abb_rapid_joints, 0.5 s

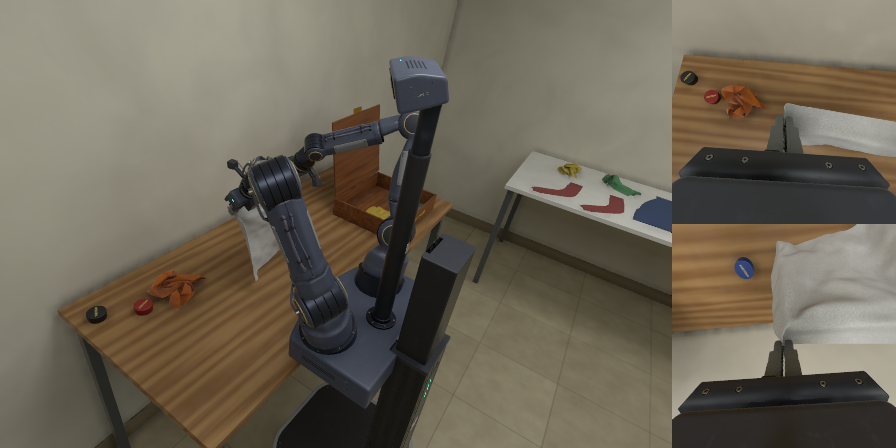R joints -12 11 9 110 -49 41 -132, 500 -151 312, 57 0 -82, 1 100 0, 3. L joints -24 18 8 107 -54 45 -120, 502 79 304, 57 0 -82, -1 -100 0, 2. Torso joints 592. Base. Camera -333 825 1006, 43 -71 -55, -81 -58 11
T_ROB_R: MoveAbsJ [-12.3,10.9,9.5,109.7,-48.9,41.4,-132.1], vmax, fine, tool0;
T_ROB_R: g_MoveTo 2.8;
T_ROB_L: MoveAbsJ [-23.5,18.4,8.0,106.8,-53.7,44.6,-119.8], vmax, fine, tool0;
T_ROB_L: g_MoveTo 2.0;
Set_torso [592.2];
Set_base [0.0,0.0,0.0];

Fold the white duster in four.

T_ROB_R: MoveAbsJ [-12.2,10.7,9.4,109.9,-48.8,41.3,-132.2], vmax, fine, tool0;
T_ROB_R: g_MoveTo 0.0;
T_ROB_L: MoveAbsJ [-23.8,18.5,7.9,106.7,-53.9,45.0,-119.5], vmax, fine, tool0;
T_ROB_L: g_MoveTo 0.0;
Set_base [-22.3,-56.3,-0.1];
